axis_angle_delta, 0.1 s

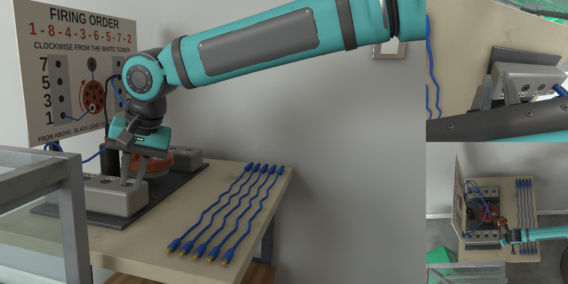R 770 -277 911, 27 -23 -93, 96 18 23, 18. Camera 571 387 1142, 5 -97 -22, -100 -5 0

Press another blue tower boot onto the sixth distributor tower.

position: -1.4 0.9 -0.6; rotation: 0.88 0.25 -0.40 12.4
